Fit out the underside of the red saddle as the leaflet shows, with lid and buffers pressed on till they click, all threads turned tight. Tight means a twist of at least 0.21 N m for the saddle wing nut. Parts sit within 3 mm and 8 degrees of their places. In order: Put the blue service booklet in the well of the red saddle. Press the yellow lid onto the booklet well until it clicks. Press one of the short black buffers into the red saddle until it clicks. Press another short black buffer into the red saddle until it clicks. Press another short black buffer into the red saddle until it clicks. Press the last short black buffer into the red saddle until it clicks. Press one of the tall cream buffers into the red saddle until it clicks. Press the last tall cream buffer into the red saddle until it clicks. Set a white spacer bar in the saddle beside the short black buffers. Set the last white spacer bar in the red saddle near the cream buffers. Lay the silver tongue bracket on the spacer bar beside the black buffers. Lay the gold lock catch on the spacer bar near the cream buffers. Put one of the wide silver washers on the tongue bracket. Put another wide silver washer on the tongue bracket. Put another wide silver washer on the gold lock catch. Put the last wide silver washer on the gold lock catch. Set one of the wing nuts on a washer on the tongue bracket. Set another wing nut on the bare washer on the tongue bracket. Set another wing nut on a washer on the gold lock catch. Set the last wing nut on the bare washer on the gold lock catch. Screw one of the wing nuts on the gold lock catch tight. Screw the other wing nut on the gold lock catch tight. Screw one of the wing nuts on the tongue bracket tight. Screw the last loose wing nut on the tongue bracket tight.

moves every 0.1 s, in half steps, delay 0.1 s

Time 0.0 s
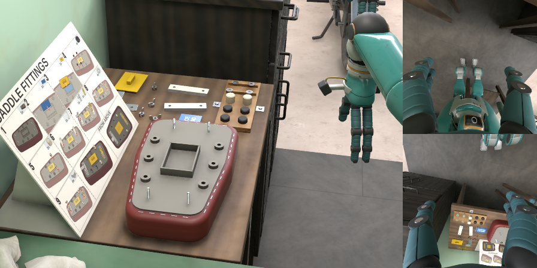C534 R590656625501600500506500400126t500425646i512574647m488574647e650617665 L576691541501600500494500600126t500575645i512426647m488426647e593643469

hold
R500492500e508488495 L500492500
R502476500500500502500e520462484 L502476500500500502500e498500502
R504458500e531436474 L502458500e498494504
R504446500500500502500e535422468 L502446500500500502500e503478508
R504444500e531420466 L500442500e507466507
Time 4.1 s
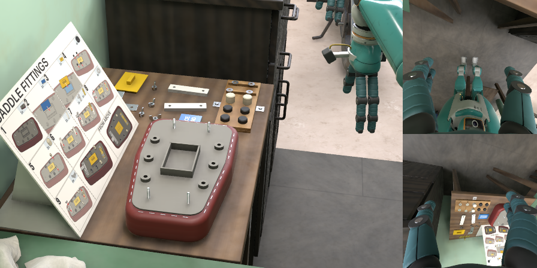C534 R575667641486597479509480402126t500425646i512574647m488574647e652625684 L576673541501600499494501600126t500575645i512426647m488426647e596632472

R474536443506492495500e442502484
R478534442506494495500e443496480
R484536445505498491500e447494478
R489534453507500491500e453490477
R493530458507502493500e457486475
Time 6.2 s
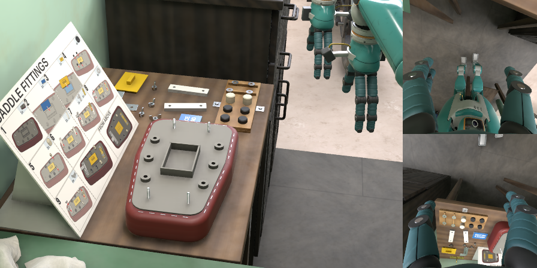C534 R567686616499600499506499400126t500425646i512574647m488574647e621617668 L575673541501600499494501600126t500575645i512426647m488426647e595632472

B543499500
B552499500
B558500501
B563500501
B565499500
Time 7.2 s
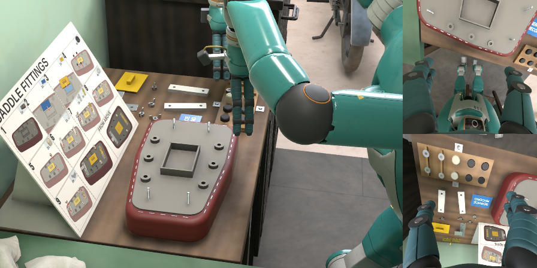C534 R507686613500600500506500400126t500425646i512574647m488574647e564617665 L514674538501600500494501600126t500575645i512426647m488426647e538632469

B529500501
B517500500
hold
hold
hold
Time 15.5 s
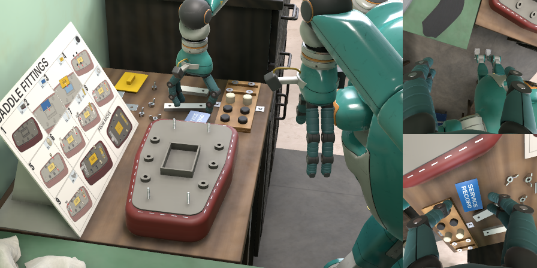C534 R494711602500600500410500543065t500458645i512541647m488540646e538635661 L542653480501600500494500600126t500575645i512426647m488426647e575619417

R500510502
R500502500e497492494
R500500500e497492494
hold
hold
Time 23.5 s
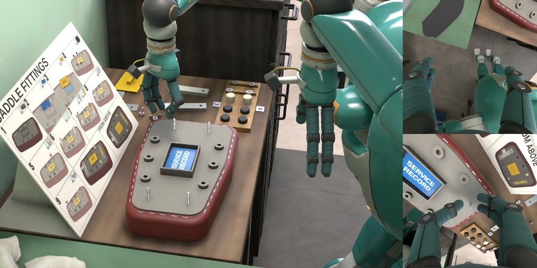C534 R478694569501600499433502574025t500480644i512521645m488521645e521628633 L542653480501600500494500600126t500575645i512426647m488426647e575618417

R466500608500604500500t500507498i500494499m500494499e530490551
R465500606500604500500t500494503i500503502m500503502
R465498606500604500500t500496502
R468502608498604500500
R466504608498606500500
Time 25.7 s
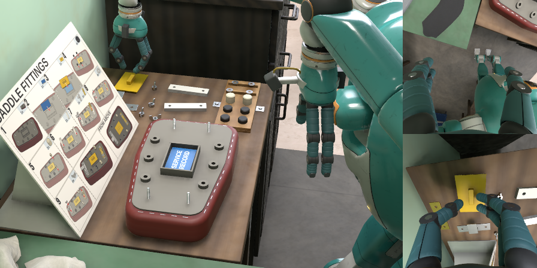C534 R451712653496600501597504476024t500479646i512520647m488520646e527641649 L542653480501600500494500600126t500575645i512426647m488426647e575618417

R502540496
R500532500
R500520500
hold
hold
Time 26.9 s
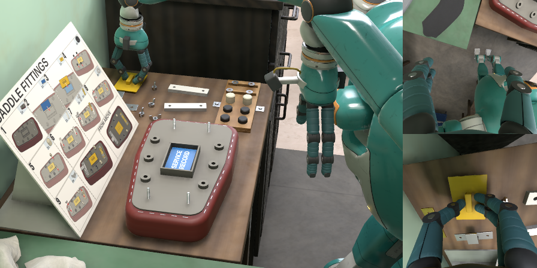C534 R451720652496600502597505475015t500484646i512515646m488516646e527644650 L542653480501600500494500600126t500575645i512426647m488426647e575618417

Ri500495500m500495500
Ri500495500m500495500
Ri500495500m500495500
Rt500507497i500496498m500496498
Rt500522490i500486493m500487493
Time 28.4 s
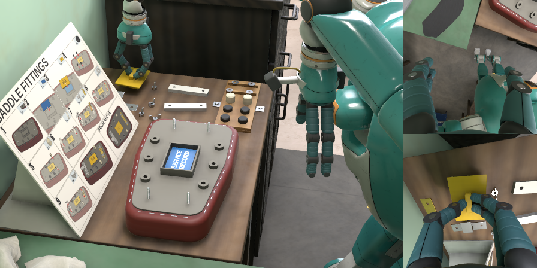C534 R454714648496600502597505475005t500487644i512509646m488509646e531637653 L542653480501600500494500600126t500575645i512426647m488426647e575618417

R555426411498498498500
R558432409e525450507
R560438407498496498500
R563452400
R563468396500498498500
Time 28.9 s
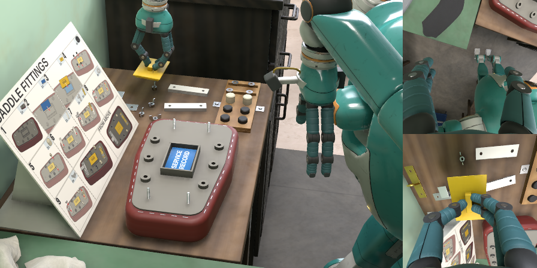C534 R468694625495600502597505477005t500487644i512509646m488509646e538623657 L542653480501600500494500600126t500575645i512426647m488426647e575618417

R554484389500498498500
R545496382500496498500e475480454
R533500376i500473484
R522500375498498498500
R514500374498496498500
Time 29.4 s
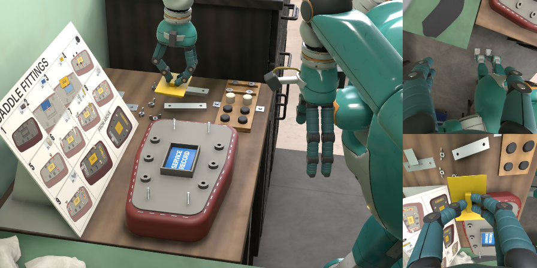C534 R484688592496600502598505480005t500487644i512509646m488509646e533617648 L542653480501600500494500600126t500575645i512426647m488426647e575619417

R510502372
R508504372500498500500e461494400
R508510374500498500500e466498395
R507518384
R507526401498498500500
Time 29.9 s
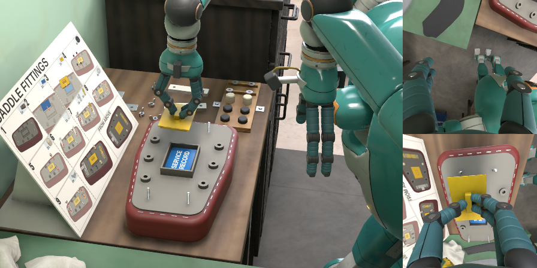C534 R487689558496600502598504482005t500487644i512509646m488509646e522616622 L542653480501600500494500600126t500575645i512426647m488426647e575618417

R504526427
R503524453
R502514478
hold
hold
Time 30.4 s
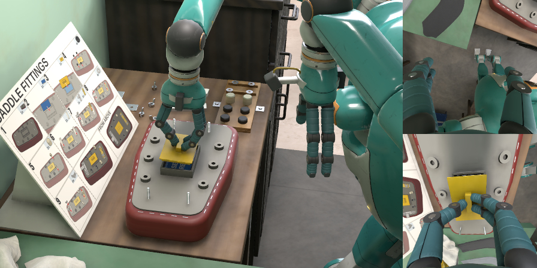C534 R488695540496600502598504483005t500487644i512509646m488509646e518620607 L542653480501600500494500600126t500575645i512426647m488426647e575618417

hold
hold
hold
hold
R501504506495500492500
R501508508490500485500
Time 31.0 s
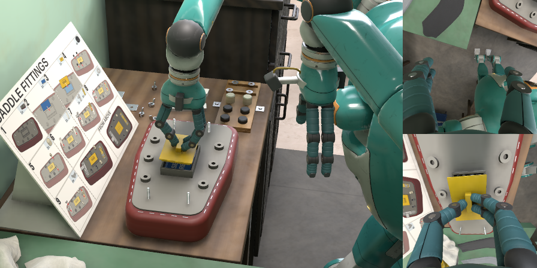C534 R488695540497600501599504483005t500487644i512509646m488509646e518620607 L542653480501600500494500600126t500575645i512426647m488426647e575618417

R499512508489500487500
R498510504491500493500
R500510500496500496500
R500508498t500532480
R500508500
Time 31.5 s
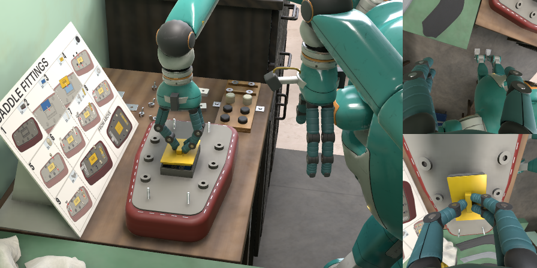C534 R488698541505600494598494483005t500487644i512509646m488509646e517625611 L542653480501600500494500600126t500575645i512426647m488426647e575618417

hold
R498502504
R497500506
R497500506
R496502504502500502500
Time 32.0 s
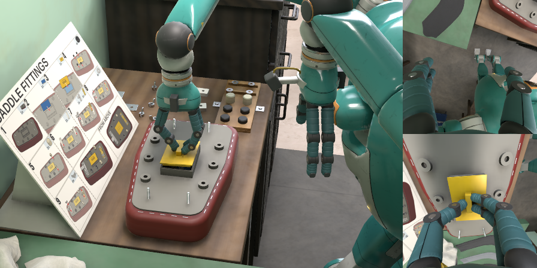C534 R488699542505600494598494483005t500487644i512509646m488509646e517625612 L542653480501600500494500600126t500575645i512426647m488426647e575618417

R498504502506500503500
R498508500511500505500
R500510498511500505500
R500510498509500505500
R500506500
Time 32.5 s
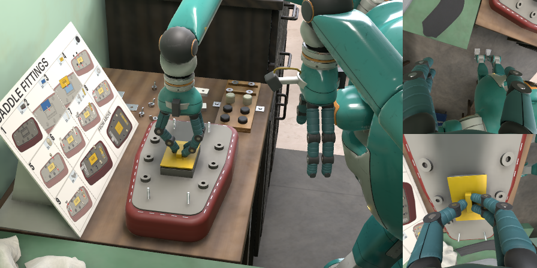C534 R488700541502600499599498483005t500487644i512509646m488509646e517624609 L542653480501600500494500600126t500575645i512426647m488426647e575618417

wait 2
R500508502
R500514500
R500520500
R500524500
R498524502
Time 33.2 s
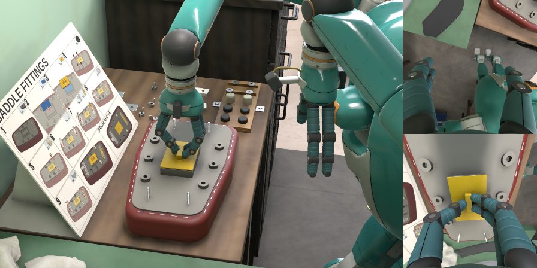C534 R488701541500600501599500483005t500487644i512509646m488509646e517624608 L543653480501600500494500600126t500575645i512426647m488426647e575618417

Rt500533479i500474485
R498518502
R500510502
R500504502
R500498502
hold
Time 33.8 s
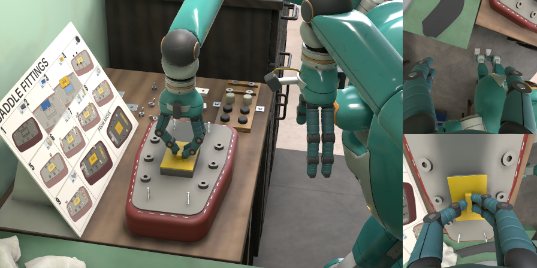C534 R488701541501600501599499483005t500487644i512509646m488509646e517624608 L542653480501600500494500600126t500575645i512426647m488426647e575619417

hold
Rt500518492i500486494m500486494
R500500500t500501500i500499500m500499500
Rt500499500i500501500m500501500
R500500504t500497500i500502500m500502500
R508480515500498500500t500497499i500503499m500503499
R517458530500496500500t500492500i500510500m500510500
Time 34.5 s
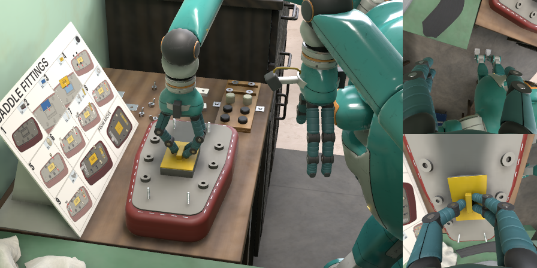C534 R488700542501600501599499483011t500484645i512512646m488512646e517624608 L542653480501600500494500600126t500575645i512426647m488426647e575618417

R536448556500488500500t500492500i500510500
R554456585500482500500t500496501e532458587
R562472602500476500500
R566492607502472500500
R566514609502470500500
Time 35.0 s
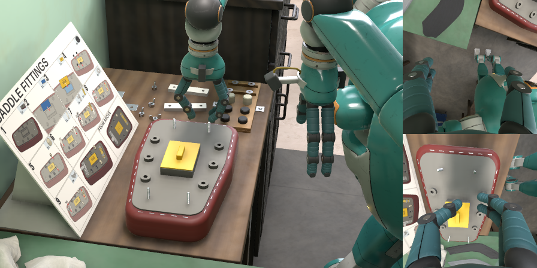C534 R501690562500600501600500498027t500477645i512521646m488521646e524615627 L542653480501600500494500600126t500575645i512426647m488426647e575618417

R566532607502470498500t500499500
R562548602502470498500
R559560596500472500500
R554566587500476500500e555528576
R547566577502480500500e549524559
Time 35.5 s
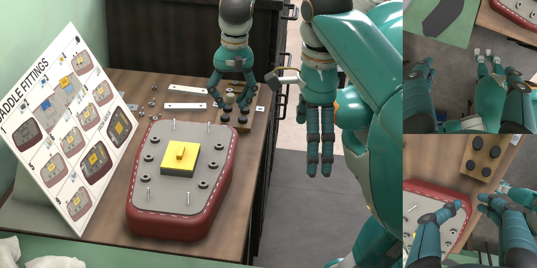C534 R518701589499600501597500525028t500477645i512522646m488522646e538620655 L542653480501600500494500600126t500575645i512426647m488426647e575618417

R534552557502486500500
R522536538500492498500
R510516519
hold
R500500500502500500500
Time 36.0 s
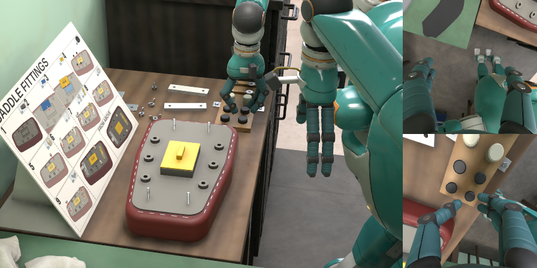C534 R524711601500600501594500534028t500477645i512522646m488522646e547625666 L542653480501600500494500600126t500575645i512426647m488426647e575618417

hold
R500500500
hold
hold
R498518500
R498534500498500500500
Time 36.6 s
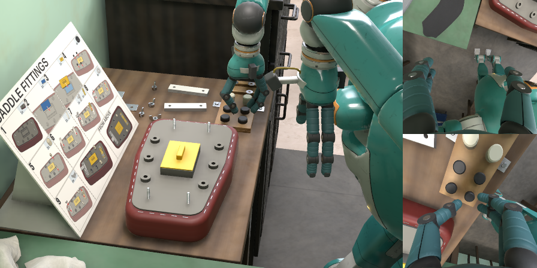C534 R524711601500600502594499534028t500477645i512522646m488522646e547625666 L542653480501600500494500600126t500575645i512426647m488426647e575618417

R498538500
R498530500
R500516500
hold
hold
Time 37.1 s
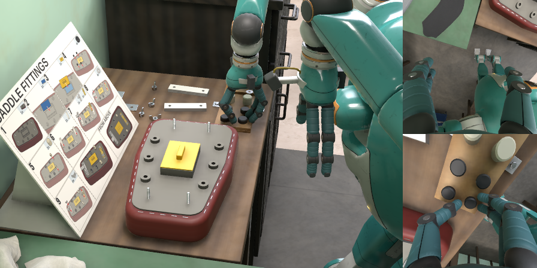C534 R524718601500600501594500535028t500477645i512522646m488522646e545628665 L542653480501600500494500600126t500575645i512426647m488426647e575618417

R500504500t500504500i500496500m500496500
hold
hold
Rt500505500i500497500m500496500
Rt500505498i500497499m500496499
Rt500510497i500493498m500492498
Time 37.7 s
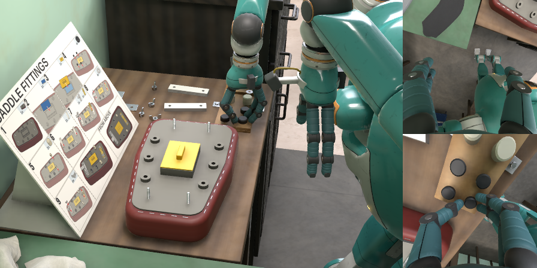C534 R524718601500600501594500535022t500480645i512518646m488520646e545628665 L542653480501600500494500600126t500575645i512426647m488426647e575618417

Rt500513495i500490497m500488497
Rm500489497
hold
Rt500511496
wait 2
R500492500
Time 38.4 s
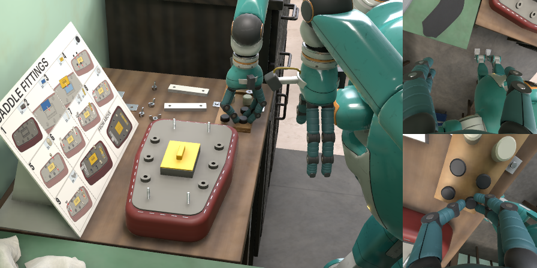C534 R524718601500600501594500535015t500484644i512515646m488516646e545628665 L542653480501600500494500600126t500575645i512426647m488426647e575618417

R500480498
R496462484t500509497i500493498m500493498
R493450469t500507498i500494499m500494499
R482438442i500494498e465468458
R475432418e448462433
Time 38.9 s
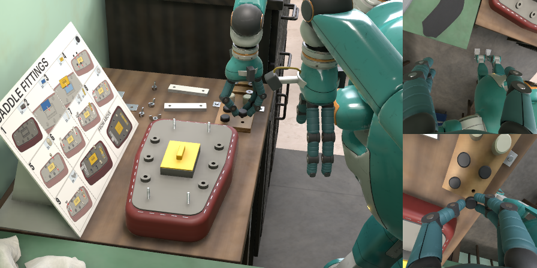C534 R523710596500600501594500534015t500484645i512515646m488517646e544625664 L542653480501600500494500600126t500575645i512426647m488426647e575618417

R469434401i500495498m500495498e440462416
R468444391t500506497i500496498e439468406
R465454385t500505498i500496499m500496499e442476398
R463468383500500500500m500497499e448484391
R463484379t500507498m500495499
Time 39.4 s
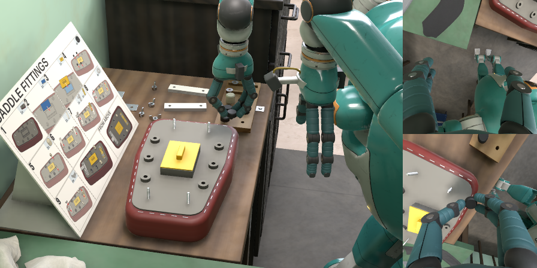C534 R515695571500600501594499534016t500483645i512515646m488517646e530616641 L542653480501600500494500600126t500575645i512426647m488426647e575618417

R462492377i500494498m500494498
R462504377t500508497
R463508381
R466518389t500509497i500492498m500492498
R469526401
